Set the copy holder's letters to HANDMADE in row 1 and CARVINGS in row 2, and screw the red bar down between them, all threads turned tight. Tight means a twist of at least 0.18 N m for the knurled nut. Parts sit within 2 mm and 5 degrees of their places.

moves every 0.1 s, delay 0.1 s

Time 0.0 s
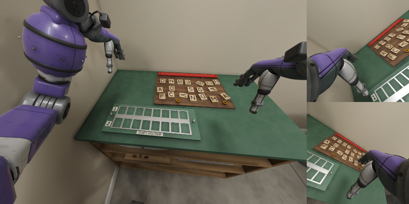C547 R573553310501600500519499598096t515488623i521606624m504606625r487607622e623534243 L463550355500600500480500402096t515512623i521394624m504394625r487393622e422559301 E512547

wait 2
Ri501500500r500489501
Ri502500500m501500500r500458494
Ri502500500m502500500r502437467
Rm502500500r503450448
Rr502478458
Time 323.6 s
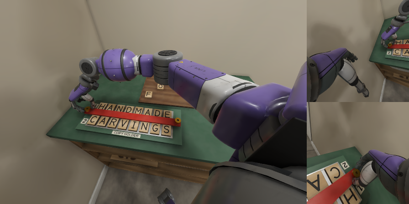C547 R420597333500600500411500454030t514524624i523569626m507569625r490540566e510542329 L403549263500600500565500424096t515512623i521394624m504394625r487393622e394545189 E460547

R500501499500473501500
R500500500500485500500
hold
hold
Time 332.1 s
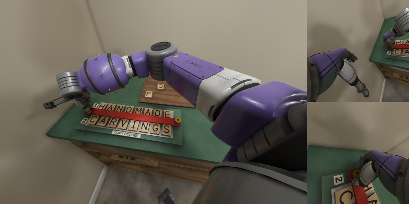C547 R420597332501600500424500565031t514524624i524570625m506569626r490540564e513535331 L403549263500600500565500424096t515512623i521394624m504394625r487393622e394545189 E460547

R499500501500483501500
hold
R500500500499499500500
hold
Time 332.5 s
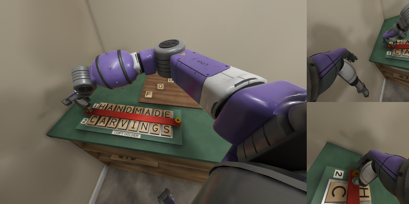C547 R420597332500600500412500547029t515525624i524569625m506569625r490540566e515535332 L403549263500600500565500424096t515512623i521394624m504394625r487393622e394545189 E460547

hold
R500500500500502500500t500502500i500498500m500497500
R500501500500505500500t500504500i500495500m500495500
R500501500500514500500t500504500m500495500
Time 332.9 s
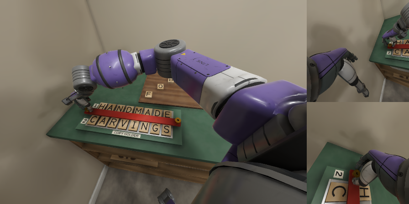C547 R420597332500600500412500548028t515525624i523568625m506568625r490540566e515535332 L403549263500600500565500424096t515512623i521394624m504394625r487393622e394545189 E460547

R500500500500524499500t500499500i500495500m500495500
R500500500500532499500i500495500m500495500
R499500499500538499500i500499500m500495500e474501488
R500501499501540500500t501506499i500498499m500498499
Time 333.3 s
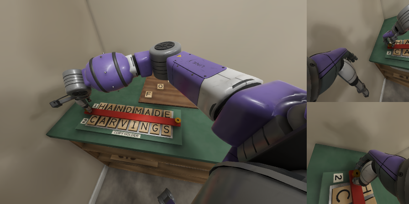C547 R420597332500600499430500572023t514525624i524563626m506562626r490540566e511536330 L403549263500600500565500424096t515512623i521394624m504394625r487393622e394545189 E460547

R501501500501540499500t502517496i499493497m500493496r500501498
R501501500500539499500t503526492i498488496m499487494r500500497
R500500499500540499500t503528491i498487496m499485493r500500497e467503476
R500500499501540499500r500500497
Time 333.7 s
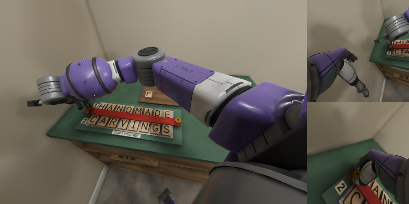C547 R420597332500600499488501599019t515528624i524561625m506562625r490540563e495538320 L403549263500600500565500424096t515512623i521394624m504394625r487393622e394545189 E460547

R500500499501538499500m500485493r500500497
R500500499500532500500t503527490r500500497
R501501499500526500500r500501497
R500501499500515500500
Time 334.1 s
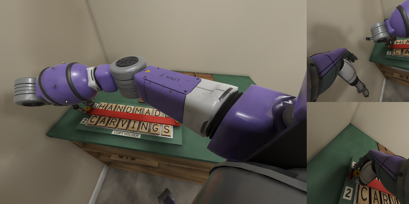C547 R420597332500600500534500594018t515528624i524560625m506563626r490540560e486540312 L403549263500600500565500424096t515512623i521394624m504394625r487393622e394545189 E460547

R500500499t503526490i497487495r500501497
hold
R500500499500500500500
Rt502526491r500501499
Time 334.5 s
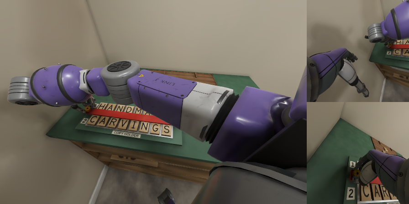C547 R420597332500600500547500588018t515529624i524561625m506563626r490542557e483540308 L403549263500600500565500424096t515512623i521394624m504394625r487393622e394545189 E460547

hold
R500500500500500500500
hold
hold
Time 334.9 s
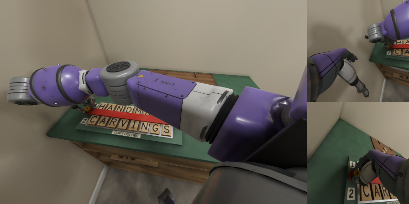C547 R420597332500600501548499588018t515528624i524561625m506563626r490543556e483540307 L403549263500600500565500424096t515512623i521394624m504394625r487393622e394545189 E460547

hold
R500500499499496500500t501523493i498489496m499487495
R500500499499492500500t500510498i499495499m500494498
R500500500500482500500t500499500i500501500m501500500
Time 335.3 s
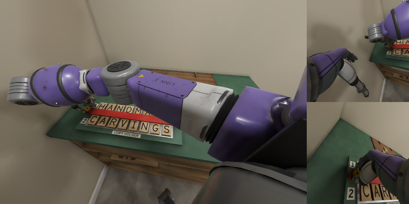C547 R420597332500600500544500590019t516528624i524562625m506563626r490543556e484540309 L403549263500600500565500424096t515512623i521394624m504394625r487393622e394545189 E460547

R500501500500471500500m500501500
R500501500500460500500t499498500i500501500m500502500
R499500500499454501500t499498500i500501500m500502500e536493532
R500500501499450501500t499496500i500504500m500506500r500500501
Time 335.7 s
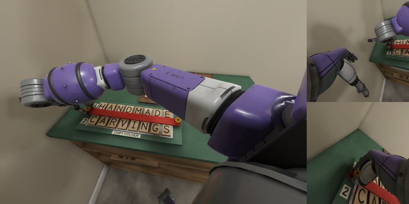C547 R420597332500600501502499600024t516526625i524564626m506564626r490543556e492540317 L403549263500600500565500424096t515512623i521394624m504394625r487393622e394545189 E460547

R500500500499451500500i500505499r500498505e539493526
R500500500500451500500t499500500i500505500r500497506
R500500500500452501500m500500499r500498506e533496517
R500499501499459501500t500502500i500501500r500500505
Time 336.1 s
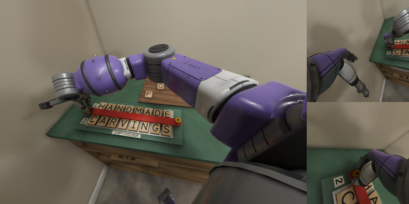C547 R420597332501600501435500576031t515523625i524569625m506570626r490540561e507537328 L403549263500600500565500424096t515512623i521394624m504394625r487393622e394545189 E460547

R500499501499469501500
R500500501500483501500i500499500r500500503
R499500500500494501500
hold
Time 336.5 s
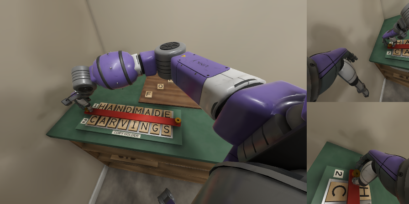C547 R420597332500600501411499546029t515525624i524569625m506569625r490540566e516537332 L403549263500600500565500424096t515512623i521394624m504394625r487393622e394545189 E460547

hold
R500500500500502500500t500503500i500497500m500498501
R500500500500505500500t500505500i500495500m500496501
R500500500500514499500t500505500i500495500m500495500
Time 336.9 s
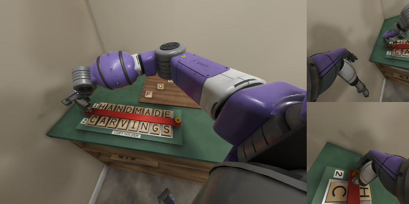C547 R420597332499600500412499548027t515526625i524567625m506568625r490540566e516537332 L403549263500600500565500424096t515512623i521394624m504394625r487393622e394545189 E460547

R500501500499524499500t500500499i500495500m500494500e487498495
R500501500500532500500t500499500i500499500m500494500
R500500500500537500500t501503499i499498499m500500499
R500500499500540499500t502515497i499495498m500497498r500500498
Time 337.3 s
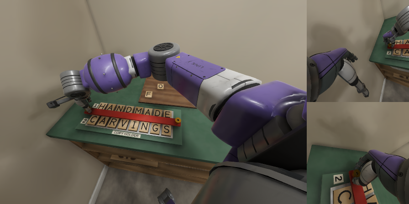C547 R420597332500600500436500577023t514525625i524563626m506562626r490540566e511536330 L403549263500600500565500424096t515512623i521394624m504394625r487393622e394545189 E460547

R500501499500540499500t503526493i498490497m500492496r500500497e468502482
R500500500501539499500t504530489i498486496m499487494r500500497
R500500501501539499500t503525491i498488496r500500497
R500500501500540499500t503523492i498489496m500488495r500500497
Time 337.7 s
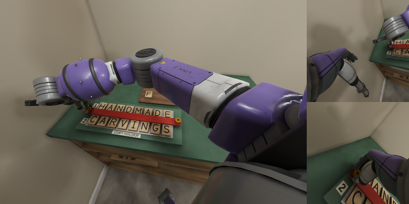C547 R420597332500600500488500599018t515530624i524562625m506564625r490540563e499538323 L403549263500600500565500424096t515512623i521394624m504394625r487393622e394545189 E460547

R501500500500539500500t502519494i498491497m500490496r500500497
R501500499500533500500r500500497
R501500499501525499500r500501497
R501501499500515499500t503523492m500489495r500501497
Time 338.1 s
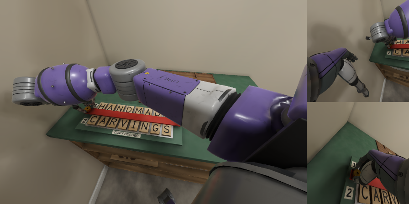C547 R420597332499600500539501592019t514529624i524562625m506564625r490540559e487541312 L403549263500600500565500424096t515512623i521394624m504394625r487393622e394545189 E460547

Rt503525491i498489496m500487494
R501500499500500500500t503528490i498487496m500486494r500501498
Rm499486494
R500500500500500500500r500502499
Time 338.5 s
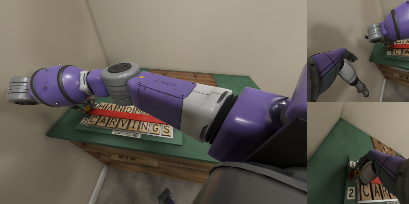C547 R420597332500600500547500588019t515529624i524562625m507564625r490542556e483541308 L403549263500600500565500424096t515512623i521394624m504394625r487393622e394545189 E460547

Ri497487495
hold
hold
R501500500500497500500t503523492i499489496m499488495
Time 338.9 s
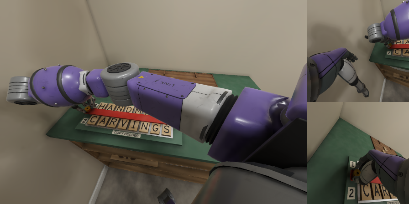C547 R420597332500600500548500588018t514529624i523562625m506564625r490543556e483541307 L403549263500600500565500424096t515512623i521394624m504394625r487393622e394545189 E460547

R501500500500492500500t501510497i500495498m500495498
R501500500500482500500t500499500i500501500m501500500
R500500500500471500500m500501500
R500500501500461500500t499499500i499501500m500502500
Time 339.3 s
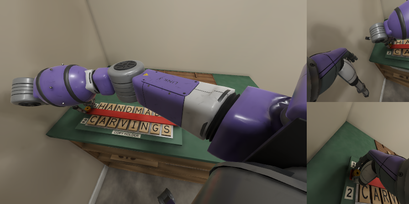C547 R420597332500600500532500595022t516527625i524564625m506564625r490543556e486541311 L403549263500600500565500424096t515512623i521394624m504394625r487393622e394545189 E460547

R500500501500453500500t498499500i500502500m500503500e538493533
R500500500499451500500t499497500i500505500m500504500
R500500500499450500500r500498505
R500500500499450501500t500499500r500497506e539495523
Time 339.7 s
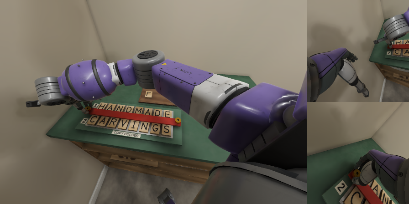C547 R420597332501600500466500594028t515525625i524567625m506568625r490543556e500539323 L403549263500600500565500424096t515512623i521394624m504394625r487393622e394545189 E460547

R500500500499452501500r500498508
R500499500500459501500
R500499500500469501500r500500504e519496508
R499499501499482501500
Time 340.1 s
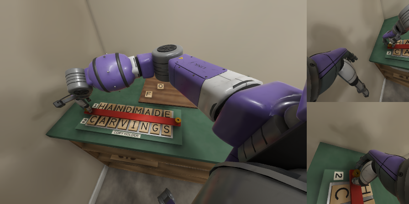C547 R420597332501600501417500556030t515524625i524569625m506569625r490540564e513538331 L403549263500600500565500424096t515512623i521394624m504394625r487393622e394545189 E460547

R499499501499493501500
hold
hold
R500500500500502500500t500504500i500497500m500497500
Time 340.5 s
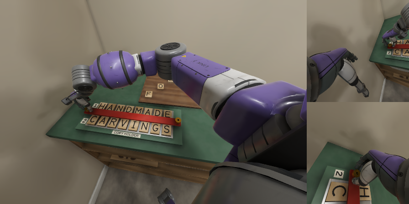C547 R420597332500600500411500546030t515524625i524569625m506569625r490540566e516537332 L403548263500600500565500424096t515512623i521394624m504394625r487393622e394544189 E460547

R501501500500505500500t500507500i500495500m500495500
R500501500500514500500i500495500m500495500
R500500500500524500500t500501500i500495500m500495500
R499500500500532499500i500499500m500497500
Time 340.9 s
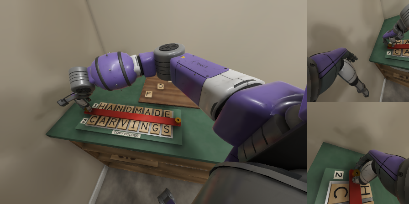C547 R420597332500600500419500559022t514527625i524565626m506565626r490540566e515537332 L403548263500600500565500424096t515512623i521394624m504394625r487393622e393544189 E460547

R500500500500537499500t502513496i499495498m500495498r500500499e474501488
R500500500500539499500t503525492i498490497m500492496r500500497
R500500499501540500500t505532488i498487495m500489494
R499500500501540500500r500500497
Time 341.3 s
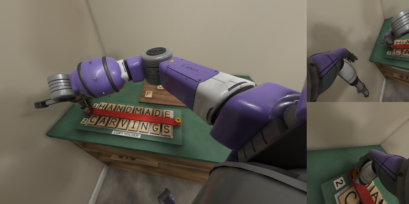C547 R420597332500600500467500594018t512530624i524563625m506563625r490540563e502539325 L403549263500600500565500424096t515512623i521394624m504394625r487393622e394545189 E460547

R499500500500539499500i498487495m499488494r500500497e468501477
R500500500500540499500t510529489m499487494
R500499500501539499500r500500497
R500500500500534499500
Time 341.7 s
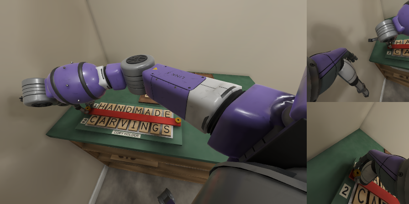C547 R420597332500600500517500599017t509531624i524562625m506563625r490540561e493540318 L403549263500600500565500424096t515512623i521394624m504394625r487393622e394545189 E460547

R500500500500526500500t513529489i497488496r500501497
R501500500500515500500
R501500500500506500500t516529489m499485494r500501498
R500500500
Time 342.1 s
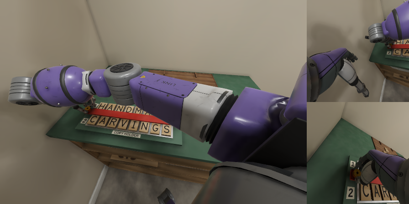C547 R420597332500600500546500589016t507531624i525562625m506563625r490541557e484542309 L403549263500600500565500424096t515512623i521394624m504394625r487393622e394545189 E460547

Rt517529488i497486495m499487494r500501499
Rt513522493i497489497m499491496
R499500500500499500500t505508499i499496499m500497499
R499500501500495500500t500499500i499500500m501501500r500499501
R499500501500484500500t500498500i500501500m501501500
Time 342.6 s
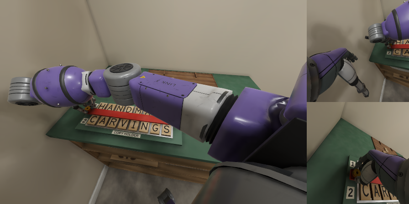C547 R420597332500600500545500589018t508531624i525563625m506563625r490542556e484542309 L403549263500600500565500424096t515512623i521394624m504394625r487393622e394545189 E460547

R499500501500472500500t500498500i500502500m500502500e522496524
R499500501500460500500t500498500i500502500m500502500
R500500501500454500500t501495500i500504500m500504500r500500501
R501499501500450501500t505495500i499503500m500504500r500499505e540494531
